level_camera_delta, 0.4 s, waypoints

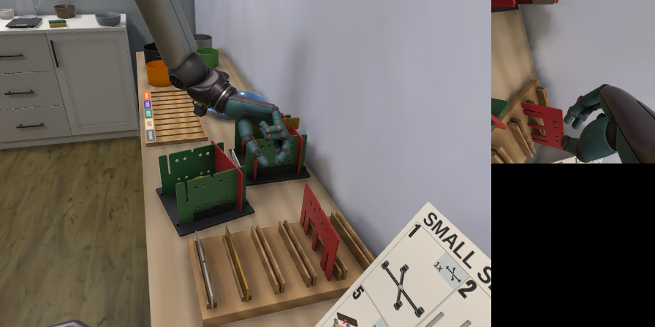R 59 380 610, 31 63 -71, 93 -4 37, 16, tips 15 31 125, 23 62 126, 6 62 125, -10 40 66, -21 39 59. Camera 553, 1 54 84, 100 -3 0

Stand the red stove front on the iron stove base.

R582510407498514501501t500500500i500500500m500500500r500500500l500500500
